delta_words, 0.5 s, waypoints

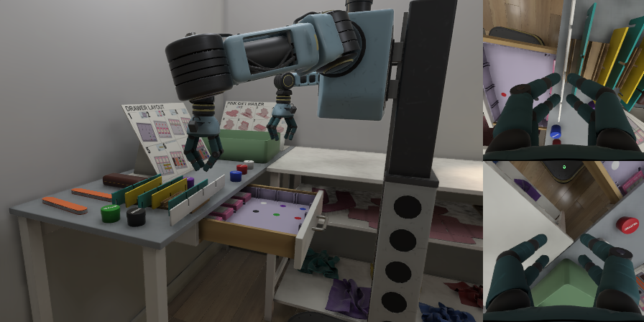R 168 164 1239, 0 100 0, -92 0 -38, 46, tips 19 -31 131, 19 32 131, -19 31 131, -19 -31 131. L -99 189 808, 0 100 1, -98 0 21, 8, tips 19 13 131, 19 -12 131, -19 -12 131, -19 12 131. Base. Camera 384, 0 21 98, 100 -2 0

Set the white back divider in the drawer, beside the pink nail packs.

R right 0t500500500i500500500m500500500r500500500 L left 5 down 9 cw 6 open 1t500500500i500499500m500499500r500501500 B500500500
